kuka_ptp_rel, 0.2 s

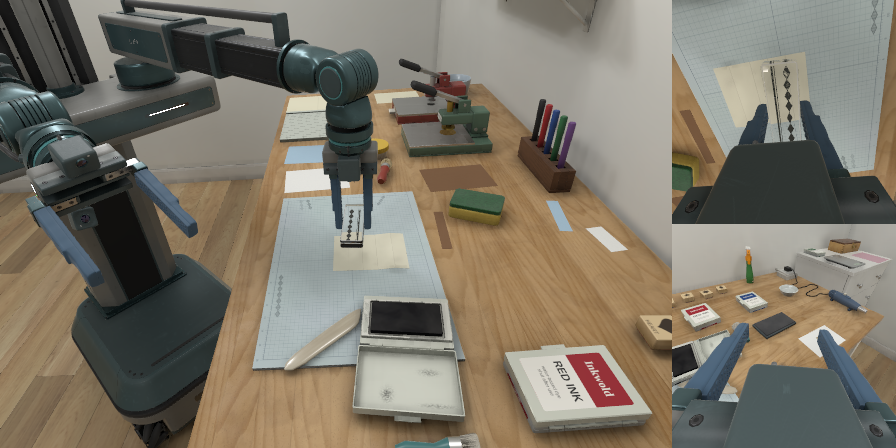R joints -1 31 64 0 -15 0, 775 -157 244, 96 2 -27, 2 -100 1, 80. L joints 1 114 156 0 -90 -52, 721 179 70, 0 0 -100, -78 -63 0, 36. Torso joints 569. Camera 1123 -237 467, -60 56 -57, 71 70 -6

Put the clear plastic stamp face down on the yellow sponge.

L: PTP_REL {A1 1.57, A2 4.3, A3 4.1, A4 -0.03, A5 -0.01, A6 4.07}
L: GRIP(32.4)
